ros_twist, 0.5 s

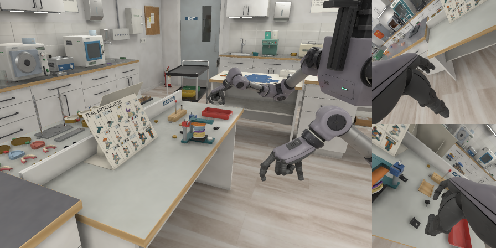R 481 -515 176, 0 0 -100, 80 -60 0, 21, tips 15 21 108, 23 72 109, 5 43 74, -11 40 66, -27 38 59. L 470 360 214, 0 0 -100, -98 17 0, 96, tips 15 10 124, 26 -103 125, 5 -104 125, -11 -40 66, -27 -37 59. Base. Camera 834 984 650, -10 -92 -37, -99 10 0

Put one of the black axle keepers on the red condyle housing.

right_twist: {linear: {x: -0.033, y: -0.041, z: -0.152}, angular: {x: 0.00, y: -0.02, z: -0.45}}
right_gripper: {position: 0.022}
right_thumb: {thumb_x: 0.000, thumb_y: -0.002, thumb_z: 0.002}
right_index: {index_x: 0.000, index_y: 0.003, index_z: 0.002}
right_middle: {middle_x: 0.000, middle_y: 0.000, middle_z: 0.000}
right_ring: {ring_x: 0.000, ring_y: 0.000, ring_z: 0.000}
right_little: {little_x: 0.000, little_y: 0.000, little_z: 0.000}
left_twist: {linear: {x: 0.000, y: 0.000, z: 0.000}, angular: {x: 0.00, y: 0.00, z: 0.00}}
left_gripper: {position: 0.096}
left_thumb: {thumb_x: 0.000, thumb_y: 0.000, thumb_z: 0.000}
left_index: {index_x: 0.000, index_y: 0.000, index_z: 0.000}
left_middle: {middle_x: 0.000, middle_y: 0.000, middle_z: 0.000}
left_ring: {ring_x: 0.000, ring_y: 0.000, ring_z: 0.000}
left_little: {little_x: 0.000, little_y: 0.000, little_z: 0.000}
cmd_vel: {linear: {x: 0.000, y: 0.000}, angular: {z: 0.000}}
